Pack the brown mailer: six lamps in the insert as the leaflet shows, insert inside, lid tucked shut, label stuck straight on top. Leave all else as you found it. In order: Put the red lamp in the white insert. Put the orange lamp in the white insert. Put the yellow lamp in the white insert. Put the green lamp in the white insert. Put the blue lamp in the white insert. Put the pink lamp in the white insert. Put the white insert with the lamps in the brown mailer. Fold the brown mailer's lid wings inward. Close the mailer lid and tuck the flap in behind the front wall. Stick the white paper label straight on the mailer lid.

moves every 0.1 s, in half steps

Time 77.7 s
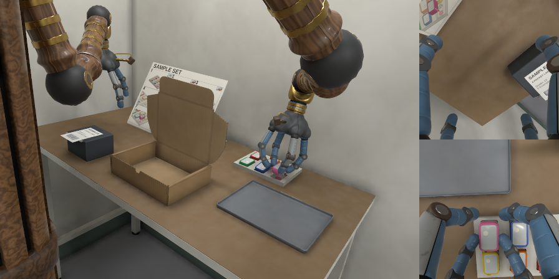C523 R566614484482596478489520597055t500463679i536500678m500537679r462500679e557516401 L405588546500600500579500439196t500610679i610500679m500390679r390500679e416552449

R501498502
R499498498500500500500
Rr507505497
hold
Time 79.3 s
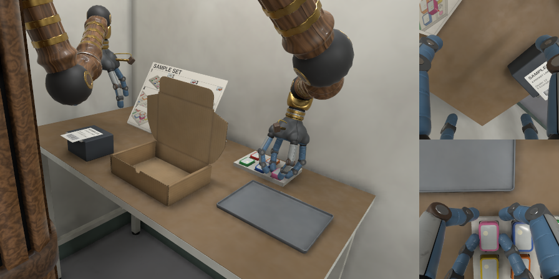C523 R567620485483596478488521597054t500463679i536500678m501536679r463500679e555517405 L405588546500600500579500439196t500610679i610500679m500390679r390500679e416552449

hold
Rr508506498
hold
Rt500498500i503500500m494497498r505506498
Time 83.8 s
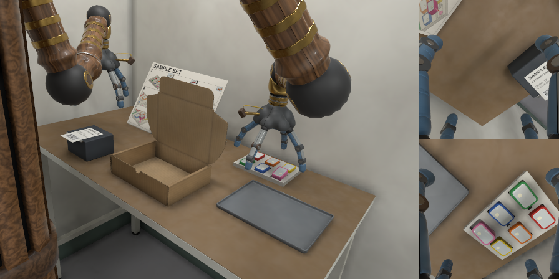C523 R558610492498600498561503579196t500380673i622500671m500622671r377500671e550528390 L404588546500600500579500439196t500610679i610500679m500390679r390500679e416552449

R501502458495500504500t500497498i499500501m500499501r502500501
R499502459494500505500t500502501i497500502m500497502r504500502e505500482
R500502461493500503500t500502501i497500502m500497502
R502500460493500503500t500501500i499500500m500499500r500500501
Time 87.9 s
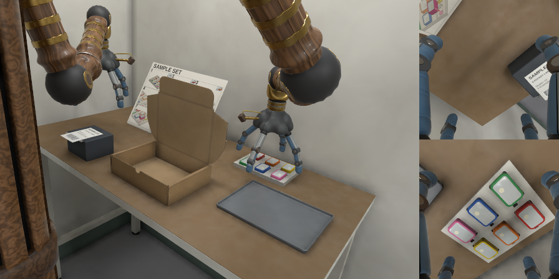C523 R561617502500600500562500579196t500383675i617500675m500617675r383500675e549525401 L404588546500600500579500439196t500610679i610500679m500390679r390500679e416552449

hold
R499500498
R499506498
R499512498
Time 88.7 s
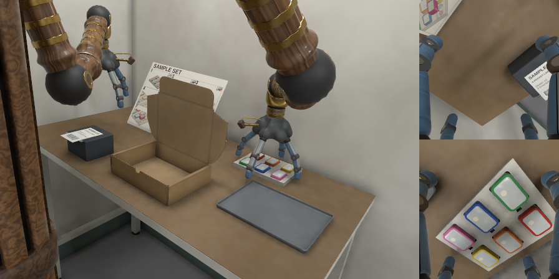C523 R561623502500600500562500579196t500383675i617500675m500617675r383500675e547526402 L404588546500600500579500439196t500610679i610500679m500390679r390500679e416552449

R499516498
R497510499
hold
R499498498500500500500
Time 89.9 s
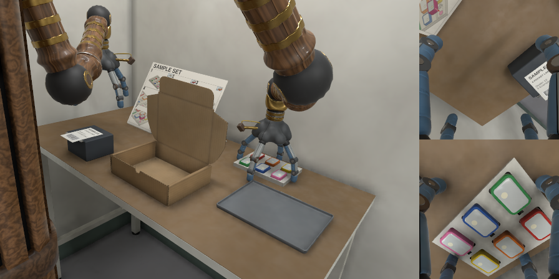C523 R561625502500600500562500579187t500397679i609500678m500603679r393500678e546526402 L405588546500600500579500439196t500610679i610500679m500390679r390500679e416552449

Rt500502500m500501500
Rt500502500i498500501
Rt500502500r501500500
hold
Rt500502500
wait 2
Rt500498500i497500501m500498501r503500501
Rt500505502i484500505m500485504r516500504
Rt500517503i466500507m500467505r533500506
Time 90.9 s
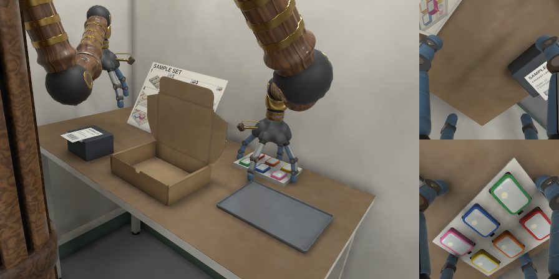C523 R561625502500600500562500579182t500401680i608500679m500603680r394500679e546526402 L404588546500600500579500439196t500610679i610500679m500390679r390500679e416552449

Rt500530502i448500505m500451502r551500504
Rt500527501i447502504m500452501r552502503
Rt500520501
Ri448508505r552508504
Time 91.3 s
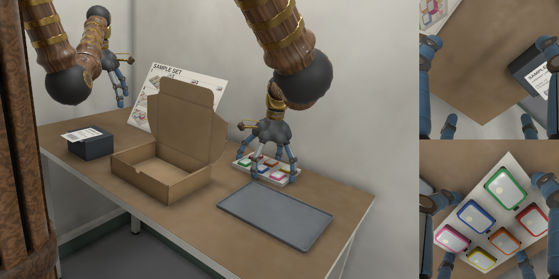C523 R561624502500600499562501579146t500426682i606491679m500591682r396491679e547526403 L404588546500600500579500439196t500610679i610500679m500390679r390500679e416552449

Rt500506500i449509505r551509504
Rt500504500i452509505m501463500r548509504
Rt500499500i458509506m501470502r541509505
Rt500492500i468509506m500479502r532509505
R499502498t500485500i479509506m500491502r521509505
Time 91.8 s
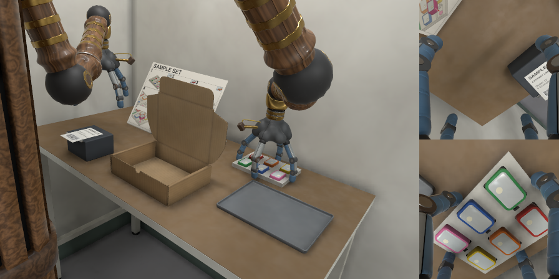C523 R561625502500600500562501579146t500426682i606492679m500592682r395492679e547526403 L404588546500600500579500439196t500610679i610500679m500390679r390500679e416552449

R498498496t500481499i485509504m500496501r515509504
R497490497t500481498i491508503m500501500r509507503
R499480498t500493499i486505504m500494501r514505504
R499474498t500506501i475504506m500482503r524504505
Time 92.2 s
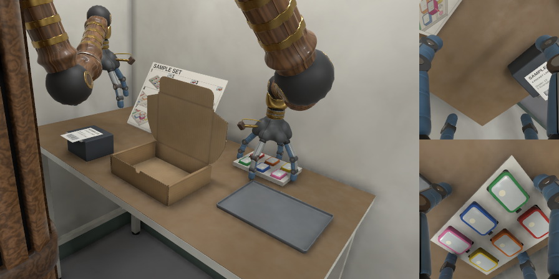C523 R561623502500600500562500579174t500405681i607497679m500598681r395497679e547526402 L405588546500600500579500439196t500610679i610500679m500390679r390500679e416552449

R497476499t500518502i461503506m500467503r539503505
R497486499t500524501i449503505m500455501r550503504
Rt500519500i448504505m501455501r552504504
Rm501458500
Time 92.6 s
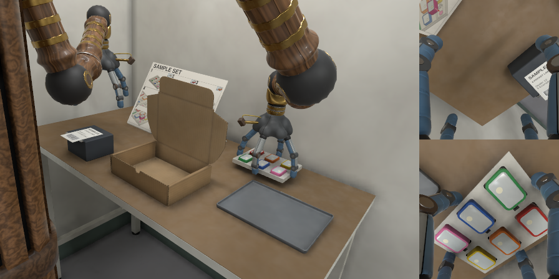C523 R561620502500600500561500579146t500426683i606492679m499591682r396492679e548526401 L404588546500600500579500439196t500610679i610500679m500390679r390500679e416552449

Rt500506500i447508505
R499494498t500504500i450509505m500462500r549509504
R499490498t500499500i457509506m500469501r543509505
R497486499t500495500i464509506m500476502r536509505
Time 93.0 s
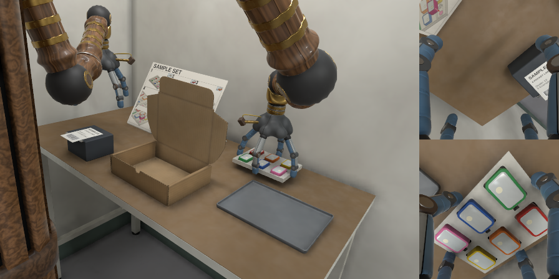C523 R561620502500600500561500579145t500427683i606492679m500591682r396492679e548526401 L405588546500600500579500439196t500610679i610500679m500390679r390500679e416552449

R497484499t500490500i471509506m500483502r528509505
R499488498t500489499i476508505m500488501r523508504
R499492498t500480496i490508500m500507496r507505500
Ri489506499m501507495r509506499
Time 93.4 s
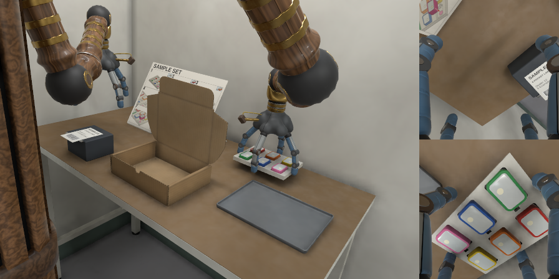C523 R561618502500600500562500579164t500412682i607495679m499595681r395495678e548525401 L405588546500600500579500439196t500610679i610500679m500390679r390500679e416552449

Ri487507499m501506496r511507500
Ri485506501r513507501
Ri484505503m501500500r514505503
Ri482503503m501498501r516503503
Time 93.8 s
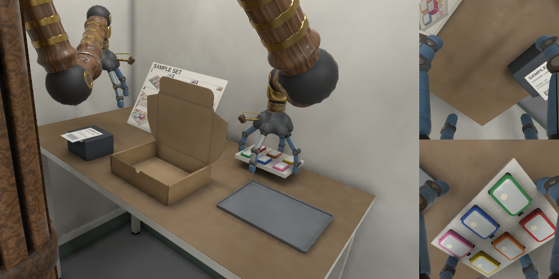C523 R561618502500600500562500579182t500402679i606501675m500603676r394502676e548525401 L405588546500600500579500439196t500610679i610500679m500390679r390500679e416552449

Ri481502504m501496502r518501504
Ri479501505m501494502r519500504
Ri478501505m501493502r521500505
Ri476501505m501493502r522500505
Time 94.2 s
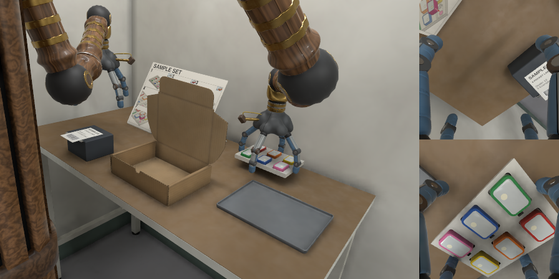C523 R561618502500600500562500579182t500401679i606501676m500603677r394502676e548525401 L405588546500600500579500439196t500610679i610500679m500390679r390500679e416552449

Ri475501505m501492502r524500505
Ri473501506m501492502r525500505
Ri472501506m501491502r527500505
Ri470501506m502491503r528500506
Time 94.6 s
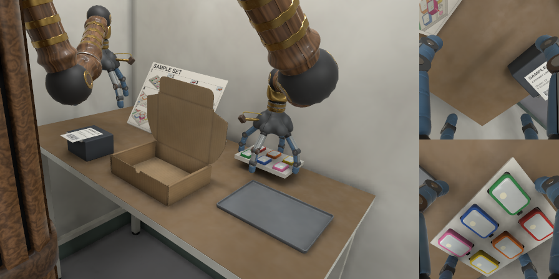C523 R561618502500600500562500579180t500401679i606500676m500601678r394500676e548525401 L405588546500600500579500439196t500610679i610500679m500390679r390500679e416552449

Ri469502506m502491503r530501506
Ri467502506m502491502r531501506
Ri466503506r533501506
R497496493i464503506m501491502r534502506
R495494478i463504505m501491502r535502505
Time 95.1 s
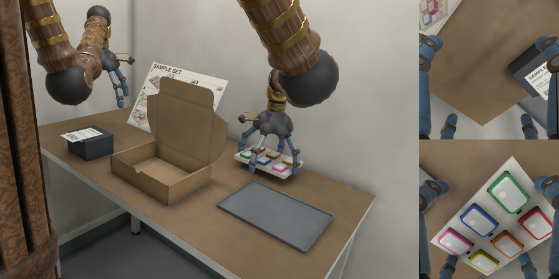C523 R560618501500600500561500579179t500402679i606499677m500600679r395499677e548526400 L405588546500600500579500439196t500610679i610500679m500390679r390500679e416552449

R490490458i461504505r536502505
R485484432i460504505m501490502r538503505
R481482410i458505504r539503504
R478484402i457505504r540503504
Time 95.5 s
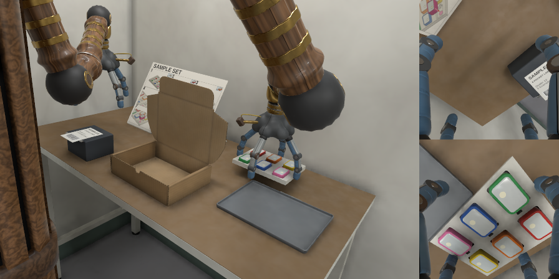C523 R557615486500600501561499579179t500402679i606499677m500600679r395499677e546532384 L405588546500600500579500439196t500610679i610500679m500390679r390500679e416552449

R475486404i455505504m501489502r542503504
R474490408i454505504r543503504
R472490414i453505503r544504503e487512422
R467490412i451505503r545504503e521484419
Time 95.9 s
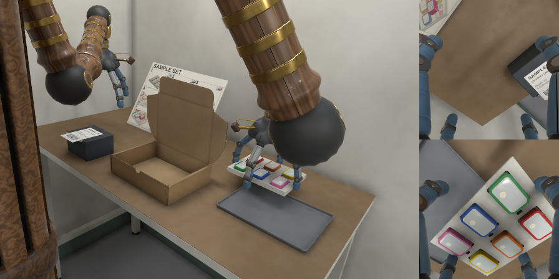C523 R552613468501600502562498579179t500402679i606499677m500600679r395499677e540539364 L405588546500600500579500439196t500610679i610500679m500390679r390500679e416552449

R461490403i450505503m502488502r547504503e541464411
R452492399e525470410
R443490401i449505503r548504503e499486415
R432486412i448505503r549504503e486492425
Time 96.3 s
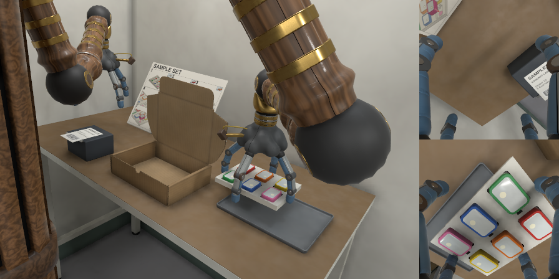C523 R541610445501600502562498579179t500402679i605499677m500600679r395499677e544534342 L405588546500600500579500439196t500610679i610500679m500390679r390500679e416552449

R422486423m502487502
R412484441i447506503r550504503
R403482460i446506503
R397480485m502486502r551504503
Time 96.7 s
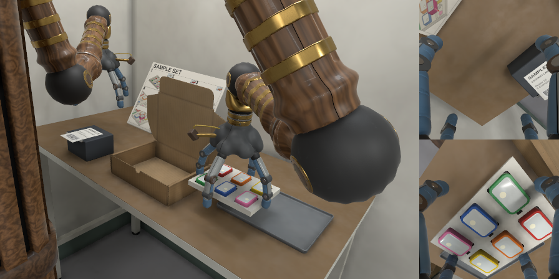C523 R524607434501600501562499579179t500402679i605500677m500600679r395500677e540533330 L405588546500600500579500439196t500610679i610500679m500390679r390500679e416552449

R395480510i445506503r552504503
R397484529
R399488543m501485502r553505503e456546568
R404492554r554505502e444550575
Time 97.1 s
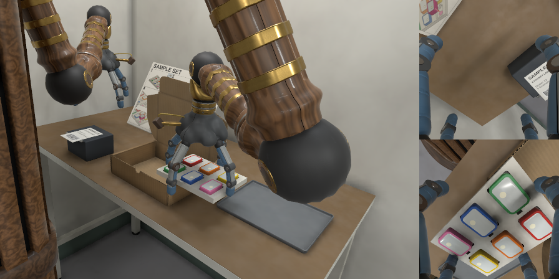C523 R499604441500600500562500579179t500402679i605500677m500600678r395500677e533540340 L405588546500600500579500439196t500610679i610500679m500390679r390500679e416552449

R408494563e437548581
R412496568e429544582
R418498572m502484502e416542581
R424498576i445506502e405538576
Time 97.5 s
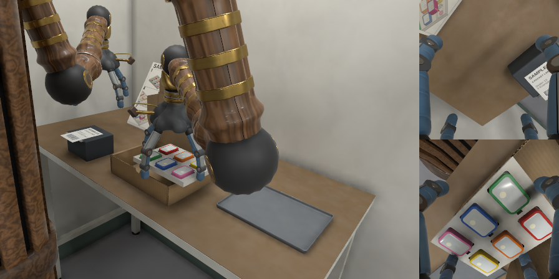C523 R480604456500600499562501579178t500402679i605499677m500600678r395500677e517551358 L404588546500600500579500439196t500610679i610500679m500390679r390500679e416552449

R428498574e393532570
R440500562e399524554
R460500542i445507502m501483503
R479498522
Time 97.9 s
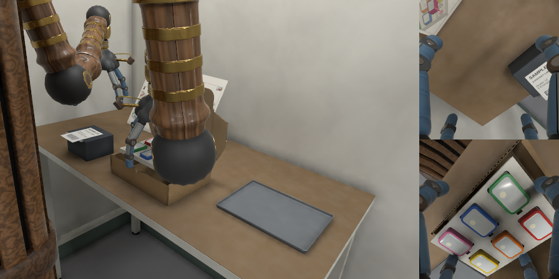C523 R468604469500600499561501579178t500402679i605500677m500600678r395500677e495556370 L404588547500600500579500439196t500610679i610500679m500390679r390500679e416552449

R494496507
hold
R504498498m501482503
Rr554506502
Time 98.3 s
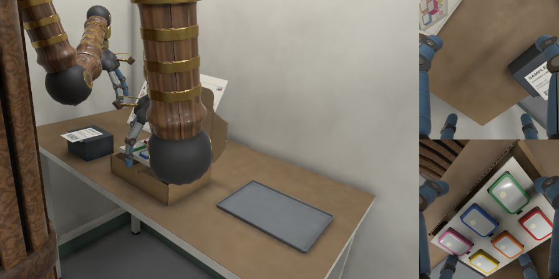C523 R468604469500600500561500579179t500402679i605500677m500600678r395500677e493556371 L404588546500600500579500439196t500610679i610500679m500390679r390500679e416552449

hold
Rm501481504
R501500497
R502506499
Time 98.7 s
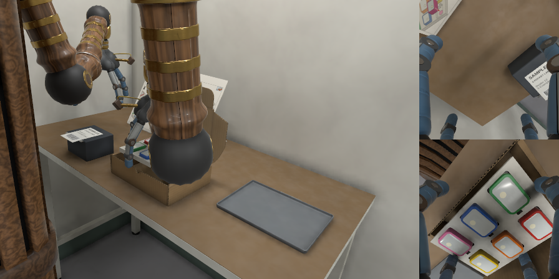C523 R468605469500600500561500579178t500402679i605500677m500600679r395500677e494556371 L404588546500600500579500439196t500610679i610500679m500390679r390500679e416552449

R502512499
R502518499m501480503
R502526499
R500534500
